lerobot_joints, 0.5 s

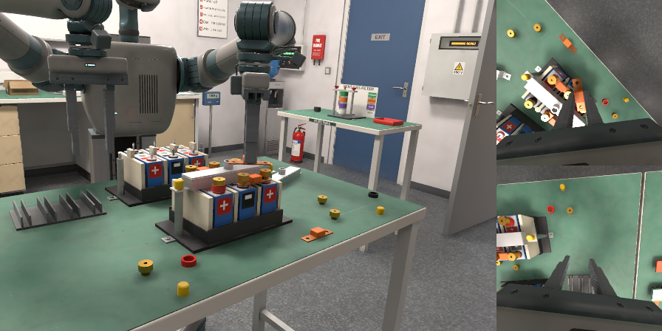R joints 117 31 -111 86 -67 85 -130, 665 -199 203, 0 0 -100, 0 -100 0, 47. L joints 109 12 -108 57 -67 88 108, 754 92 189, 1 0 -100, 91 -41 1, 22. Torso joints 650. Base. Camera 1440 -287 378, -85 46 -26, 47 88 5
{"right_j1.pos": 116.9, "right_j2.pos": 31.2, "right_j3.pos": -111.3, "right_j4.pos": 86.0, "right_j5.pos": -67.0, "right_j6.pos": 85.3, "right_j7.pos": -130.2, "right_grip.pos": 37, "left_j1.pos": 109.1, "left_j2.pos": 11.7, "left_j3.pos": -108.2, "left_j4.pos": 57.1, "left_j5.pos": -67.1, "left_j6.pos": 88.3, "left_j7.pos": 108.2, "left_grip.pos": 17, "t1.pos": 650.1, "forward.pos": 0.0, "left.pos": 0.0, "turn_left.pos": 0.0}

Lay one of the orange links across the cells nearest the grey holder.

{"right_j1.pos": 117.0, "right_j2.pos": 31.2, "right_j3.pos": -111.3, "right_j4.pos": 86.0, "right_j5.pos": -67.1, "right_j6.pos": 85.2, "right_j7.pos": -130.2, "right_grip.pos": 37, "left_j1.pos": 112.9, "left_j2.pos": 18.8, "left_j3.pos": -102.8, "left_j4.pos": 83.1, "left_j5.pos": -67.9, "left_j6.pos": 87.5, "left_j7.pos": 92.3, "left_grip.pos": 13, "t1.pos": 650.1, "forward.pos": 0.0, "left.pos": 0.0, "turn_left.pos": 0.0}
